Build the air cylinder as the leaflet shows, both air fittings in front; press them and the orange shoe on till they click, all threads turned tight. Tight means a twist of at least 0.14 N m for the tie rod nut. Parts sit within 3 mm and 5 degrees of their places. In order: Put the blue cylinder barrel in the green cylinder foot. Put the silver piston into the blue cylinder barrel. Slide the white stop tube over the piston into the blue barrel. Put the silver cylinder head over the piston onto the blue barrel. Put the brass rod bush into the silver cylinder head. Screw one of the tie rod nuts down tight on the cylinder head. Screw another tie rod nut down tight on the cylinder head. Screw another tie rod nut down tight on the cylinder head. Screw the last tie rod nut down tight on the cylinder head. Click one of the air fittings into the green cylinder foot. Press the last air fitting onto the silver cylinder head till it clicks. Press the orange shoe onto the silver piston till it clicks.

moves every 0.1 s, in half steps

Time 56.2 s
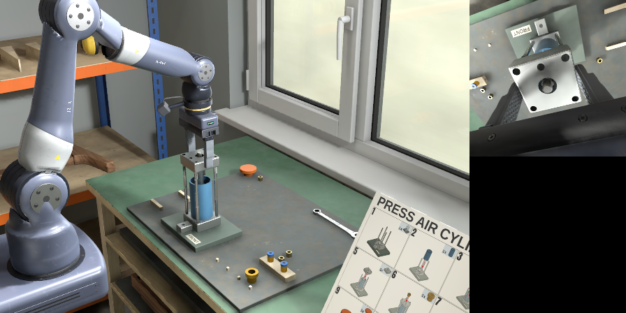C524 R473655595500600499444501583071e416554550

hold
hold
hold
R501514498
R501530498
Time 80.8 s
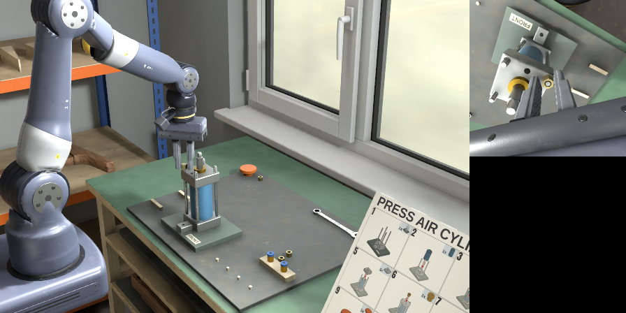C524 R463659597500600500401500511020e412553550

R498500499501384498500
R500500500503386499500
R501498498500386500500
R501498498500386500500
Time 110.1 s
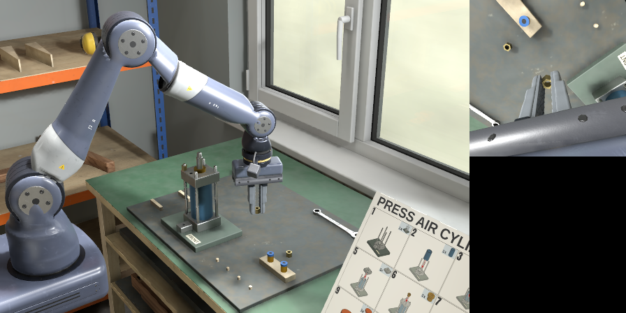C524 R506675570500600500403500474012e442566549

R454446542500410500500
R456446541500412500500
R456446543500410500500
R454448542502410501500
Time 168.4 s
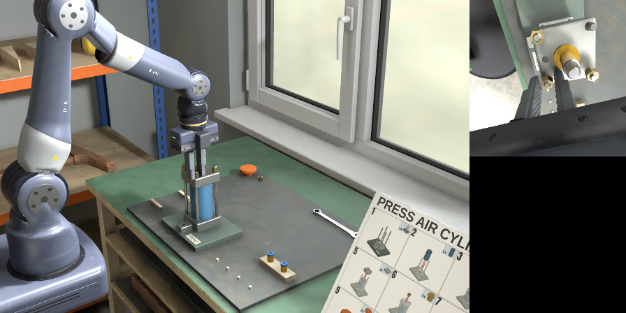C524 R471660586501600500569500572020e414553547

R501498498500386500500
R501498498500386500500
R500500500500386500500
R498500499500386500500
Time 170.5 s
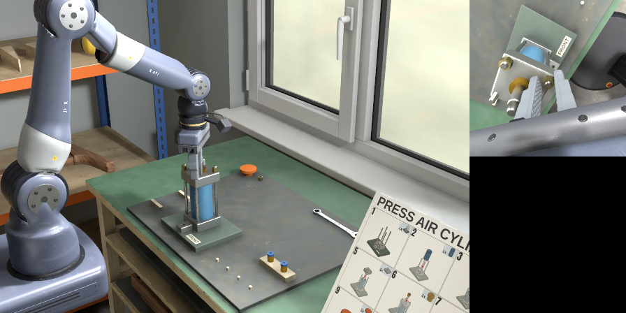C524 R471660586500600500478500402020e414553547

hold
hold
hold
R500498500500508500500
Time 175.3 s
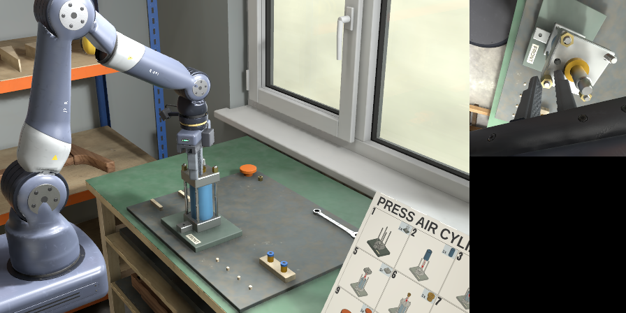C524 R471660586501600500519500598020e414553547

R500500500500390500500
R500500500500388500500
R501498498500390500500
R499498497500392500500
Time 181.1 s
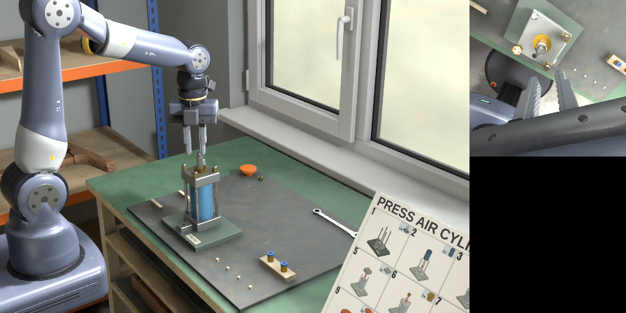C524 R472643587501600498600499493023e409551543

R530466550494418498500
R542504570493414497500
R544530579493414495500
R548544583495416496500
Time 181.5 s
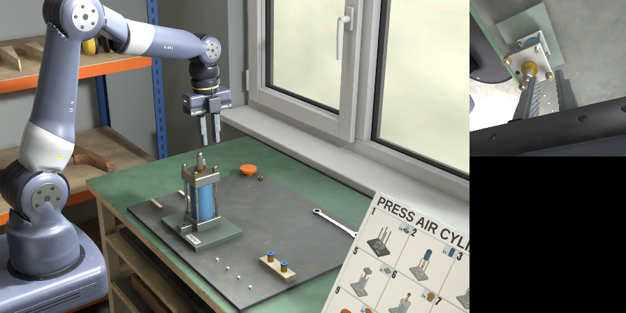C524 R481645603506600495583498556023e417555553

R548548583495420496500
R548550583498422495500
R547548584498420495500
R546546582498418493500
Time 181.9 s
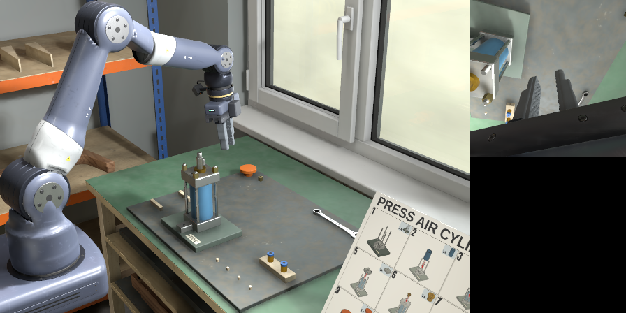C524 R491656622512599496536499593023e428564567

R544546581500416494500
R541542578505414493500
R540542575505412493500
R540540575505412491500
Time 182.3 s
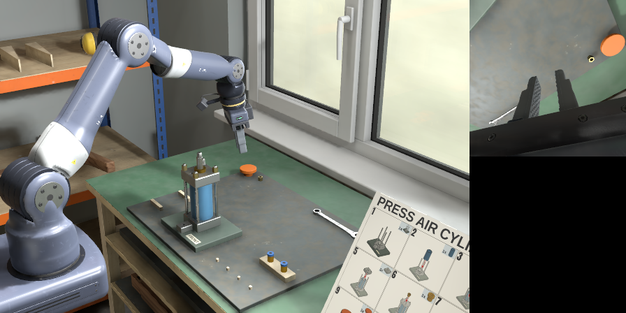C524 R501666639515599507471498596023e436575578

R540540575507410492500
R538538575507412494500
R537540572507412494500
R535544571507410492500
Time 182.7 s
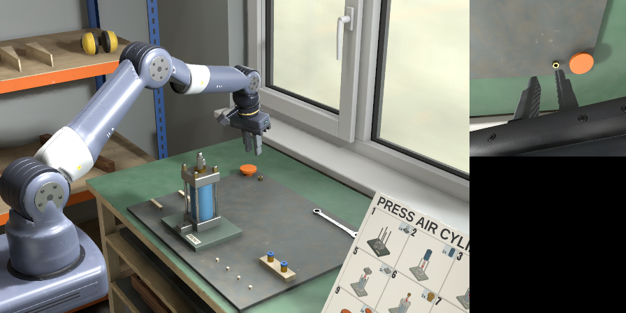C524 R509675656510598520417498556023e445590586

R531548563507414492500
R524562550505436493500
R517576534503462497500
R508570518503482499500
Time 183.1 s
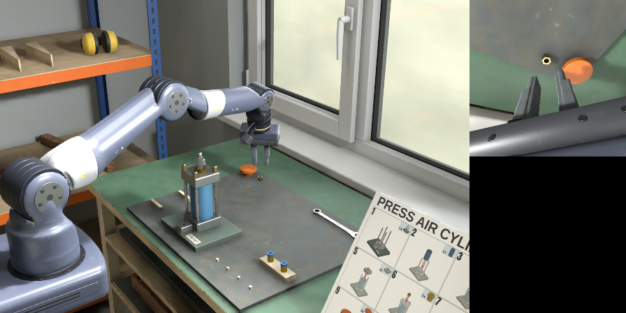C524 R514690666504597525402499518023e453612593

R501554503
R499528497
hold
hold
hold
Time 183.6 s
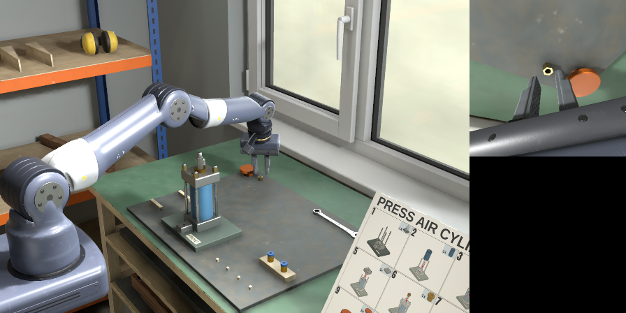C524 R514696667504597526401500517023e454617594

hold
hold
R499496497
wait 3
R497510501500502500500
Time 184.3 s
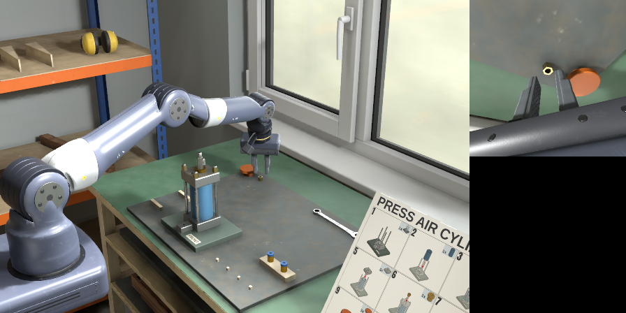C524 R514695667504597526401500517023e454617594

R497520503500506500500
R497526503
R498522499
R499514497
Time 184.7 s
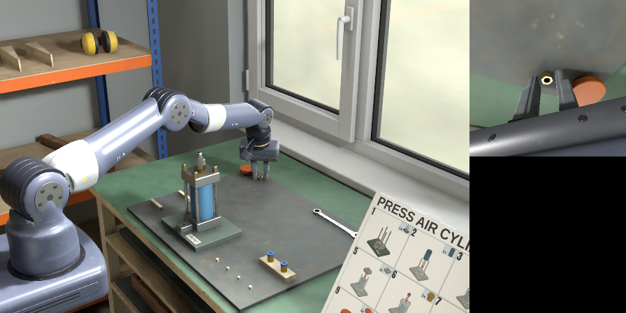C524 R514701667505597525402500520023e454620595

R499504497
hold
hold
R501498498500500500477
hold
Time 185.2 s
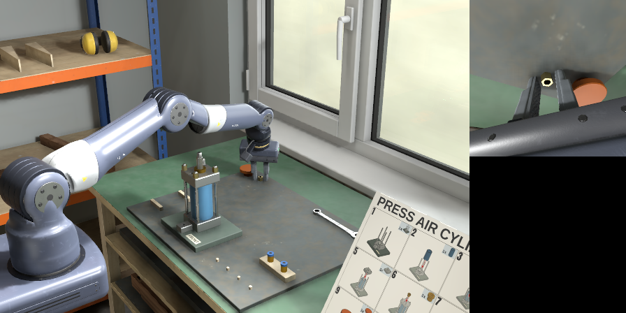C524 R514701667505597525402500520022e454620595

hold
hold
R499494497
R496476494501496498500
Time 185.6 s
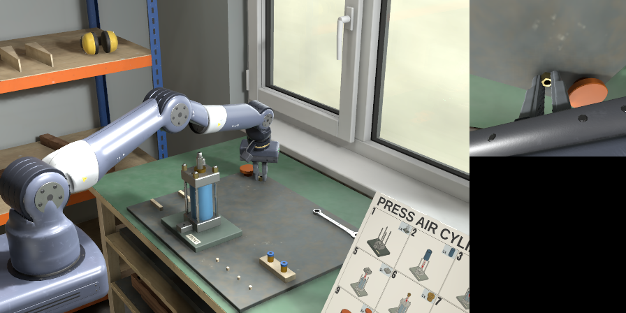C524 R514701667505597525402500520012e454620595

R492456488501490498500
R475440465500466500500
R458436437499440502500
R450434423500428500500
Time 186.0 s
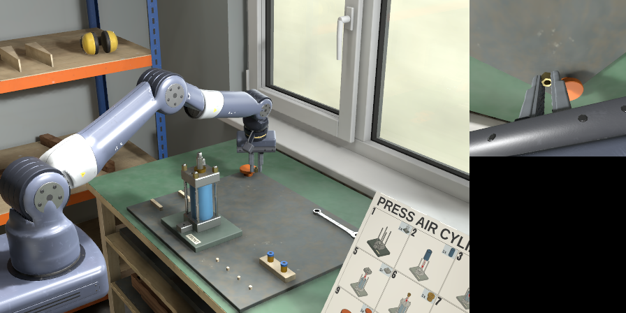C524 R508690660499597526400500494012e452604590

R449436420500424500500
R447434422499424502500
R447434420499424502500
R447436420499424502500
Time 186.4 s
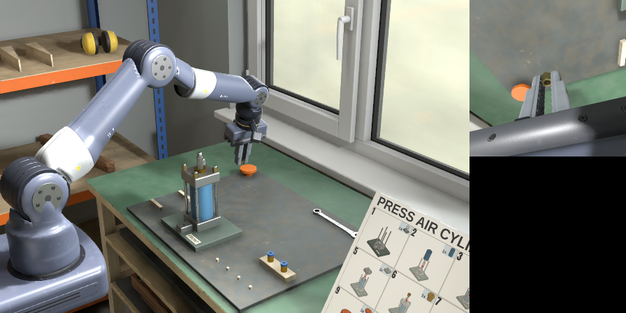C524 R497676643485597521419500441012e447586580

R448436418500424500500
R450436419498426499500
R451434417498424499500
R451434417499424502500
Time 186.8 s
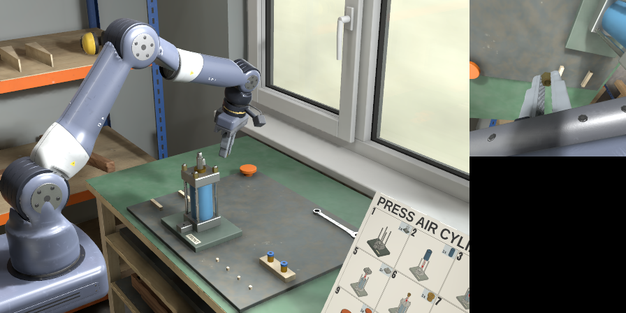C524 R486662626477597509464500407012e439573571

R452436417499424502500
R454436418498426499500
R457442423498430499500
R468472445500450500500
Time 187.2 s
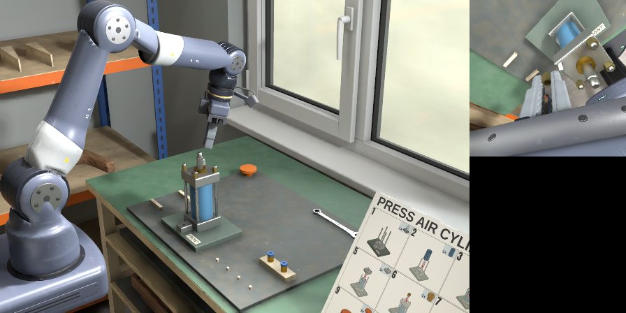C524 R476649608476597495518500402012e429562562

R482502469499474502500
R494508487497488501500
hold
hold
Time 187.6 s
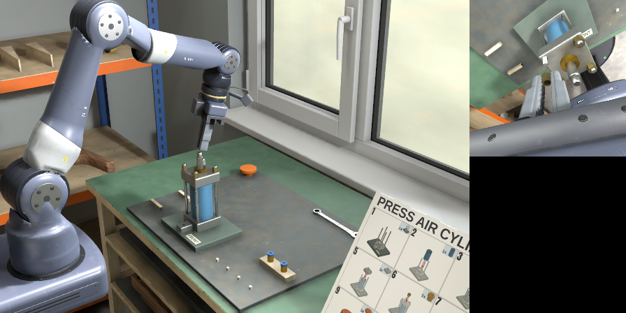C524 R474650605476597491531499405012e427561561

R499500497
hold
R501506498
R501516498
R499522497
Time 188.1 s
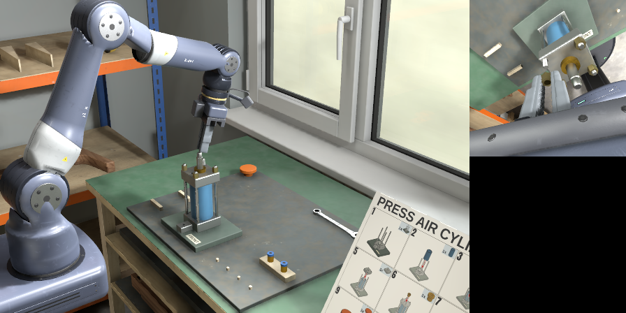C524 R474652605476597491530499405012e428561561

R499522497
R501518498
R501514498
R500514500
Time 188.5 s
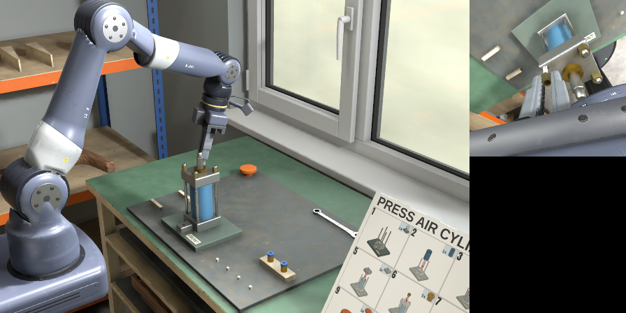C524 R474656604476597491530499405012e429562562

R498516499
R499516497
hold
hold
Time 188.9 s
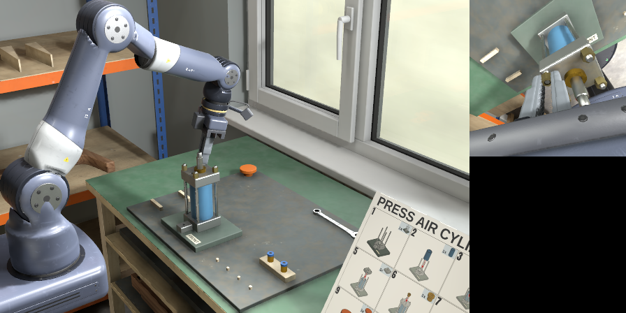C524 R473659605476597491530499405012e430563563

R501500498501500498510
hold
hold
hold
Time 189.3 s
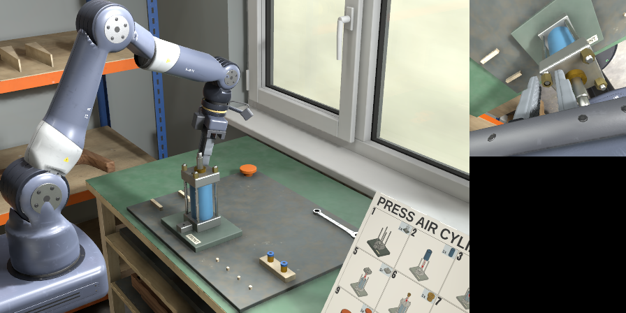C524 R474659605477597492530499405022e430563563

hold
R501498498502500494500
R501498498505500487500
R500498500509500478500
R500498500511500472500
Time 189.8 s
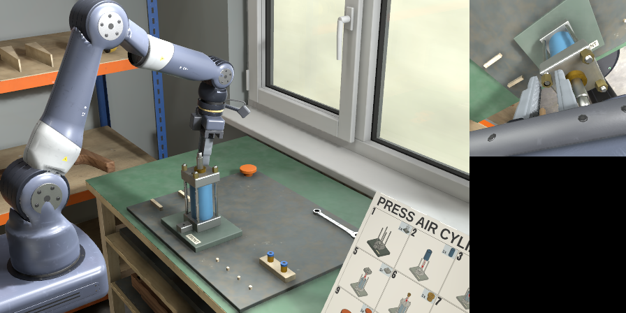C524 R474659605486599495530500405022e426560560

R500498500509500476500
R501498498507500481500
hold
hold
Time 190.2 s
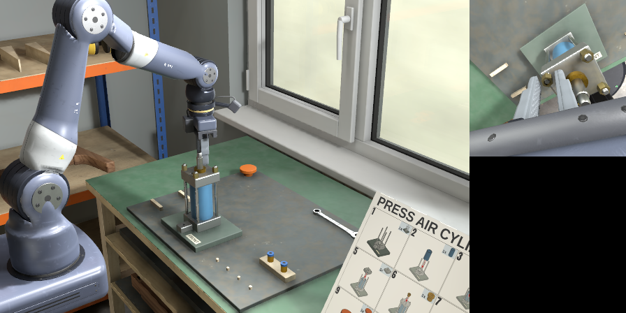C524 R474659605500600500530501405022e420557557

hold
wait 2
R500500500
R500502500
hold
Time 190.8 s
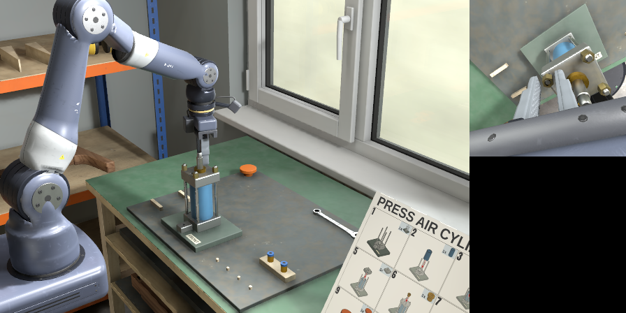C524 R474659605499600500530500405022e421557557

hold
hold
R499498497499500497478
R501498498
R501498498500500500500
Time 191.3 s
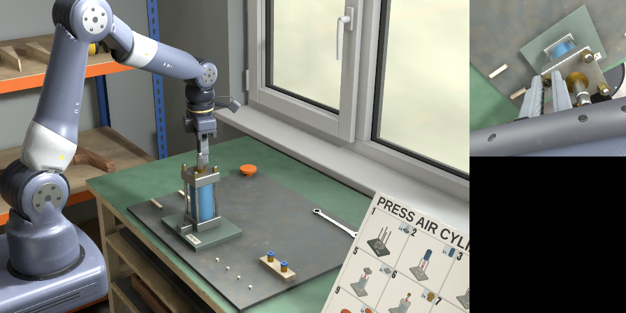C524 R474659605500600500531499405013e420557557

hold
hold
hold
R501500498500526500500
R501500498500572500500
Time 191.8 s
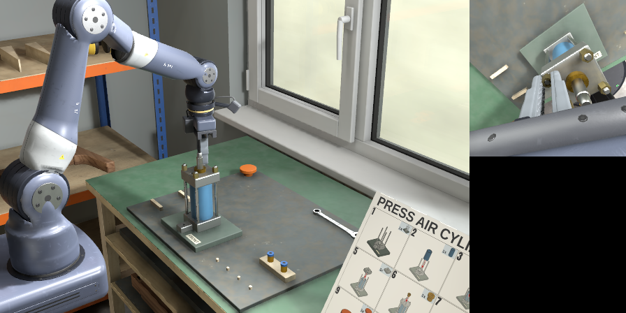C524 R474659605500600500523500403012e420557557

R501502498500604500500
R501502498500614500500
R501502498500616500500
R501502498499614502500
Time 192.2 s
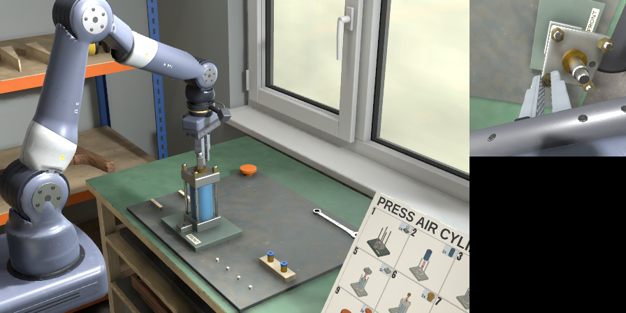C524 R474659605500600500444500417012e420557557

R501502496499614502500
R500502496500614500500
R500502496500614500500
R500502496499614502500
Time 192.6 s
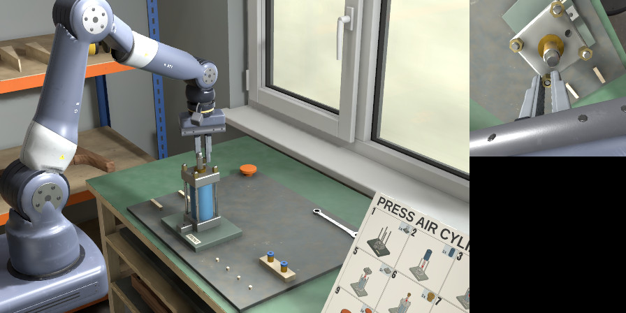C524 R474659605500600501401500488012e420557557

R500502496499616502500
R498502495499616502500
R498502495499614502500
R497502497499614502500
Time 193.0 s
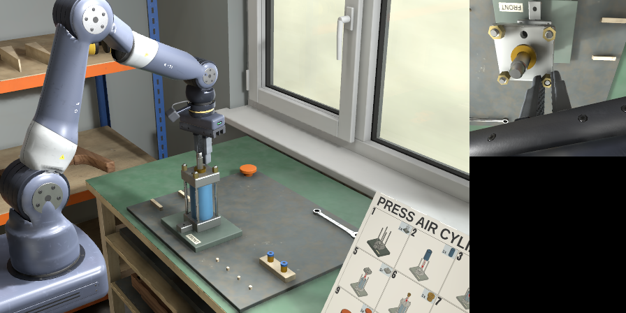C524 R475659605501600500427500569012e420557557

R497502497499614502500
R497502497499616502500
R497502497499616502500
R497502497499614502500
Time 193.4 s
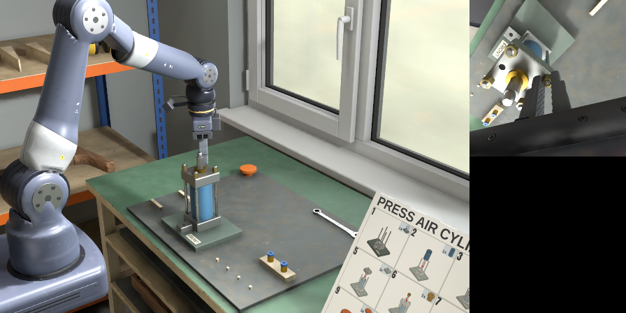C524 R475659605501600500506500600012e420557557

R496502499499614502500
R496502499501614503500
R496502499501614503500
R496502499499616502500
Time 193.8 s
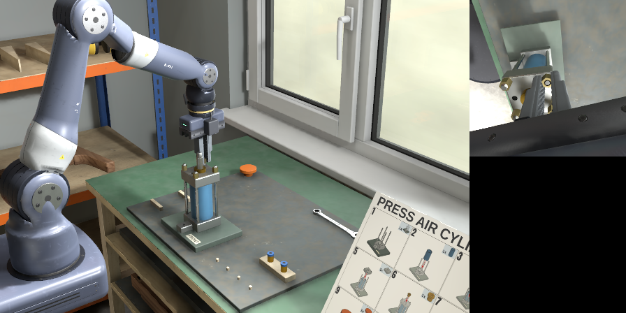C524 R475659605501600500580500560012e421557557

R498502499499614502500
R498502499499614502500
R498502499500614500500
R498502499500616500500
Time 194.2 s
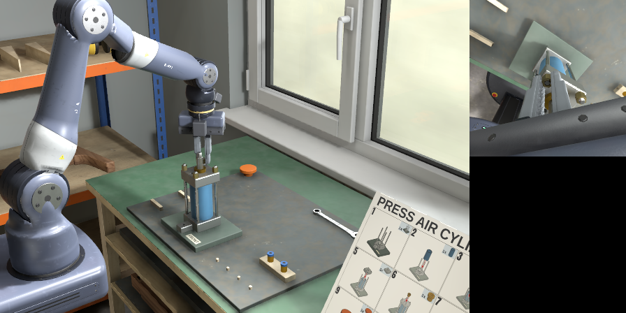C524 R474659605500600500597500478012e421557557

R498500499500588500500
R500500500500542500500
hold
hold
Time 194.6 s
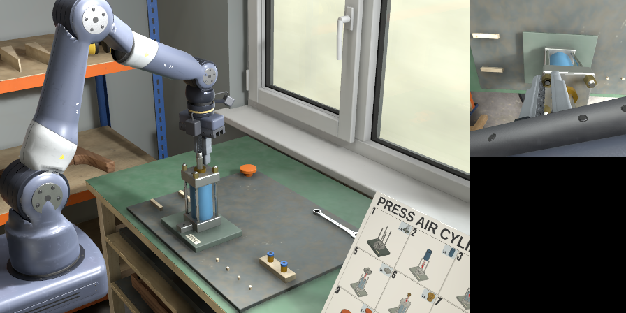C524 R474659605500600500581500441012e421557557

R500500500500500500510
R500500500500500500508
hold
hold
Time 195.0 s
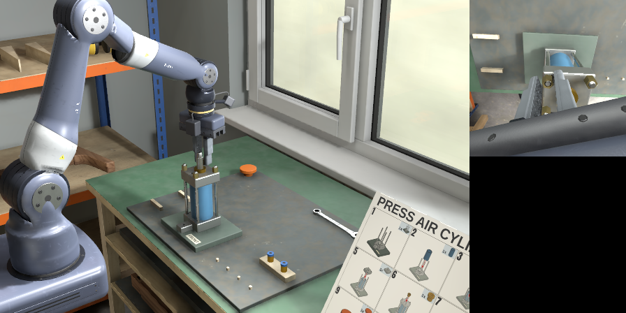C524 R474659605500600500581500441020e421557557

R499500497500492500500
R499500497502452501500
R499498497502408501500
R501498498500388500500
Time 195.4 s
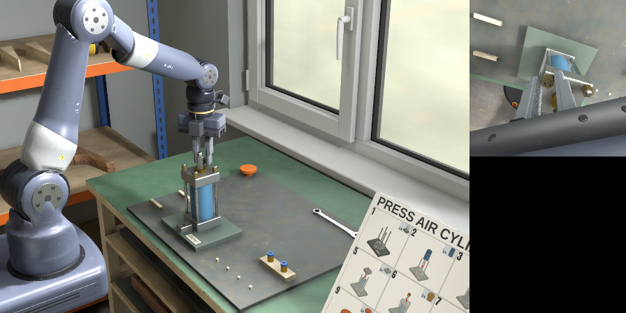C524 R474659605500600500596500473020e421557557

R500498500500384500500
R498500499500386500500
R499500497503386499500
R501498498502386501500
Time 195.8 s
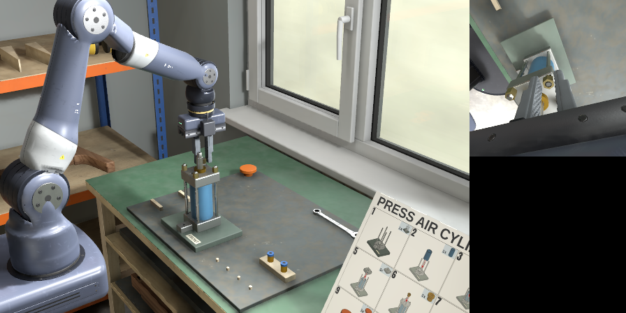C524 R474659605500600500582500557020e421557557

R501498498500386500500
R499500497500386500500
R498498499502384501500
R500498500502386501500
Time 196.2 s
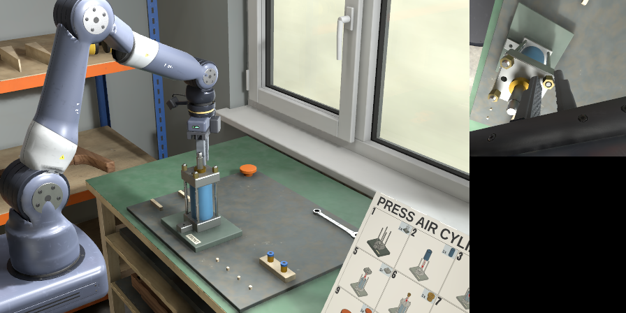C524 R474659605500600500510500600020e421557557

R501500498501386498500
R499500497501386498500
R499498497500386500500
R499498497500384500500
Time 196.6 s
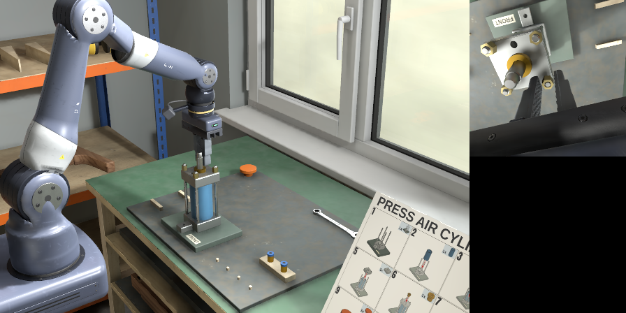C524 R474659605500600500430500572020e421557557

R501500498502384501500
R500500500502386501500
R500500500500386500500
R499498497501386498500
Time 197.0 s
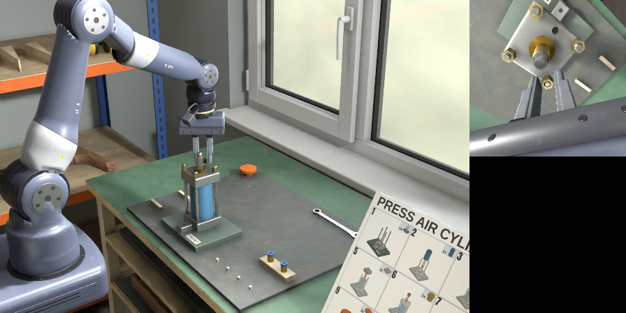C524 R474659605500600500400500492020e421557557

R499498497501386498500
R499498497500386500500
R500500500500384500500
R501500498502386501500
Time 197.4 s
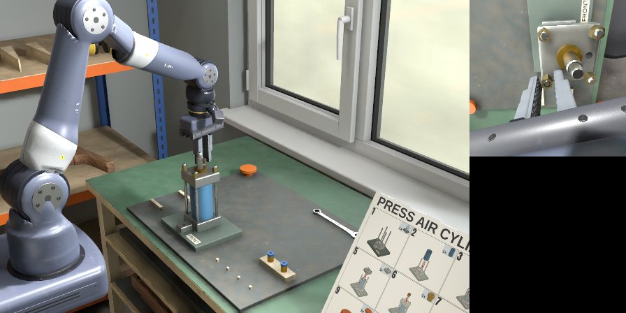C524 R474659605500600500442500419020e421557557

R499498497502394501500
R499498497500432500500
hold
hold
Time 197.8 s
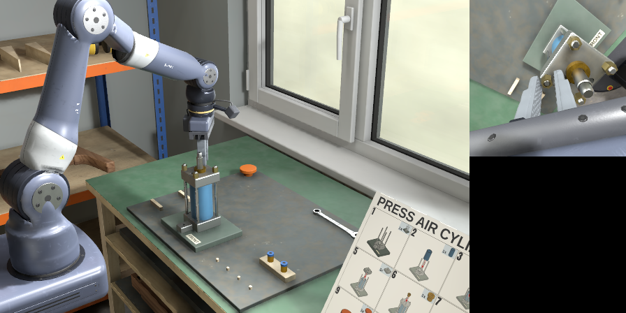C524 R474659605500600500490499401020e421557557

hold
R500500500501500498480
hold
R499498497
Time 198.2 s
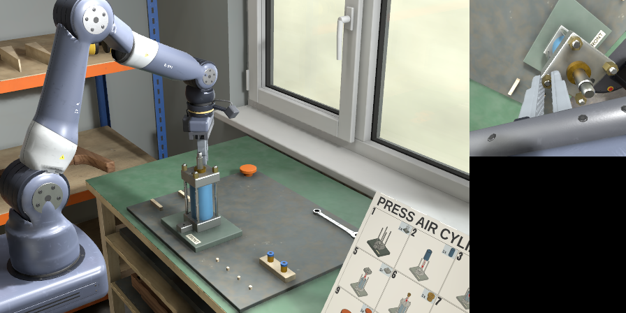C524 R474659605500600500490500401013e421557557

hold
hold
hold
R499498497500526500500
R499498497500572500500
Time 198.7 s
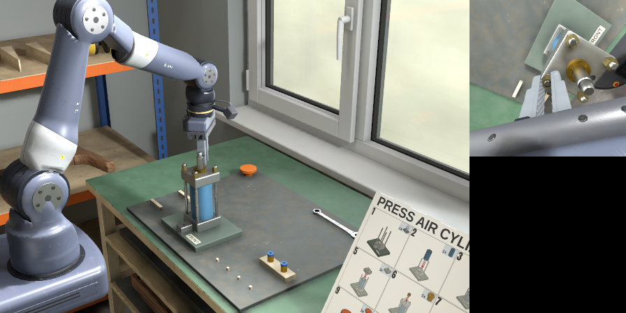C524 R474659605500600500474500403012e421557557

R499498497499604502500
R499498497499614502500
R499498497500614500500
R499498497500616500500
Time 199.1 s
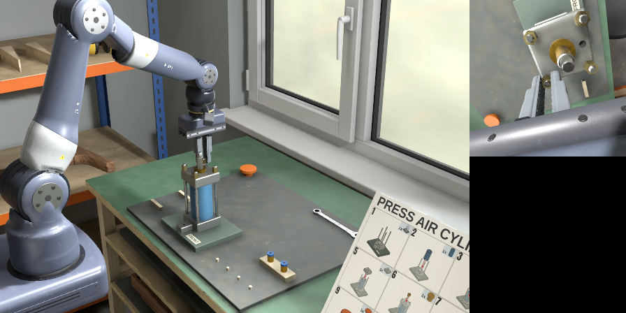C524 R474660605500600500410500456012e421557557

R499498497499614502500
R499498497499614502500
R499498497500614500500
R499498497500614500500
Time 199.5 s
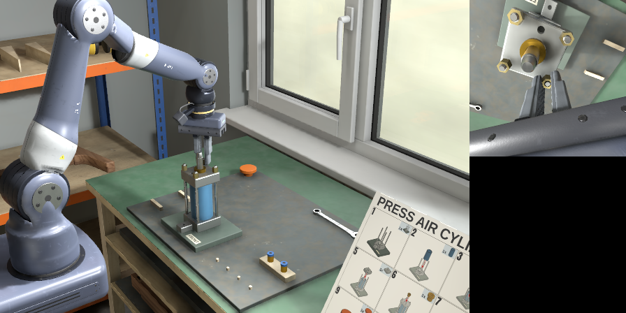C524 R475660605500600500409500540012e421557557

R497498497499616502500
R497498497499616502500
R497498497499614502500
R497498497499612502500
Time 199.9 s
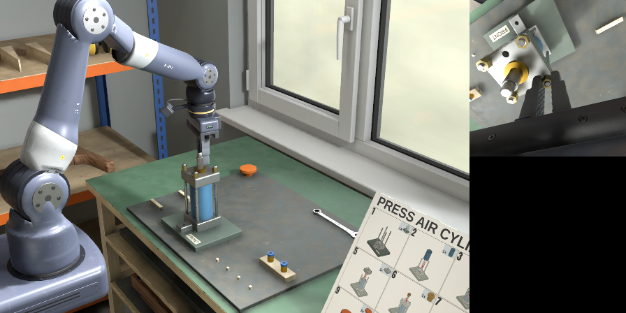C524 R475660605501600500472500596012e421557557

R497498497499614502500
R497498497499614502500
R497498497499614502500
R496498499499616502500
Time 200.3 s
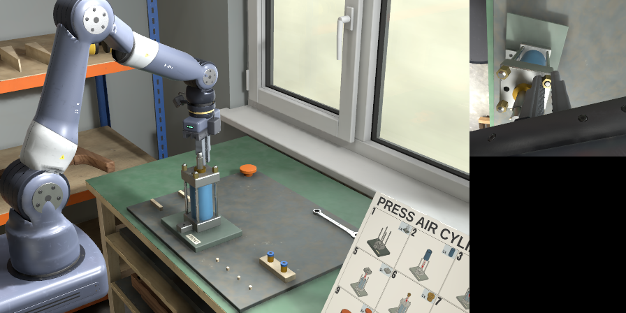C524 R475660605501600500556500583012e421557557

R496498499499616502500
R498498499499614502500
R498498499499614502500
R498498499500614500500
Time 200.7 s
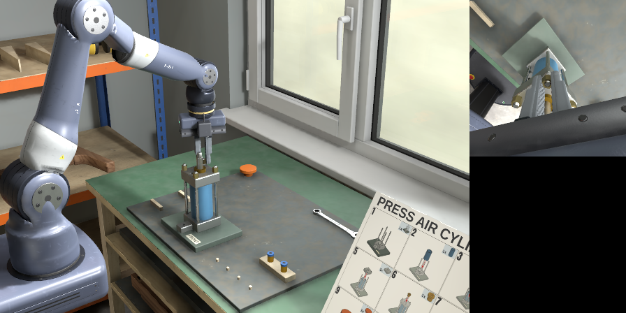C524 R474660605500600500599500511012e421557557

R498498499500614500500
R498498499499614502500
R498498499500590500500
R498498499500542500500
